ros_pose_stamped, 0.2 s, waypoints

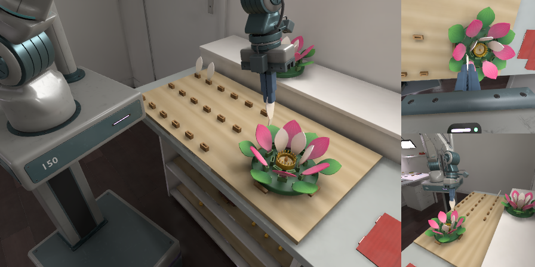R 481 349 209, 23 -3 -97, 97 -6 23, 1. Base. Camera 689 -186 549, -48 61 -63, 79 61 -2
pose: {position: {x: 0.4812, y: 0.3486, z: 0.2085}, orientation: {x: 0.723, y: 0.681, z: 0.076, w: 0.090}}
gripper: {position: 0.0009}
base: {forward: 0.0000, left: 0.0000, turn_left: 0.000}

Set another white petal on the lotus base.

pose: {position: {x: 0.5091, y: 0.3246, z: 0.1854}, orientation: {x: 0.644, y: 0.756, z: 0.085, w: 0.081}}
gripper: {position: 0.0000}
base: {forward: 0.0002, left: 0.0001, turn_left: 0.000}
